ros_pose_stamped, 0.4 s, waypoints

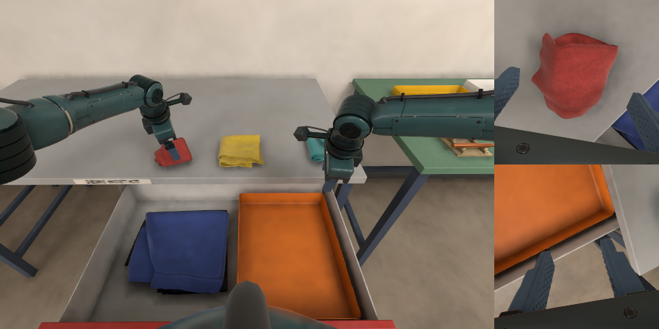R 520 -199 286, 25 -5 -97, 95 -16 25, 48. L 693 231 266, 34 0 -94, -87 -38 -32, 110. Base. Head 0 43. Camera 112 0 709, 73 0 -68, 0 -100 0
right_pose: {position: {x: 0.5197, y: -0.1992, z: 0.2859}, orientation: {x: 0.758, y: 0.640, z: 0.077, w: 0.101}}
right_gripper: {position: 0.0484}
left_pose: {position: {x: 0.6928, y: 0.2313, z: 0.2660}, orientation: {x: -0.817, y: 0.550, z: -0.143, w: 0.097}}
left_gripper: {position: 0.1100}
base: {forward: 0.0000, left: 0.0000, turn_left: 0.000}
head: {pan: -0.001, tilt: 0.751}

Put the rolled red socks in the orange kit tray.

right_pose: {position: {x: 0.5197, y: -0.1991, z: 0.2860}, orientation: {x: 0.758, y: 0.640, z: 0.077, w: 0.101}}
left_pose: {position: {x: 0.7132, y: 0.2311, z: 0.2137}, orientation: {x: -0.815, y: 0.548, z: -0.158, w: 0.107}}
base: {forward: 0.0000, left: 0.0001, turn_left: 0.000}
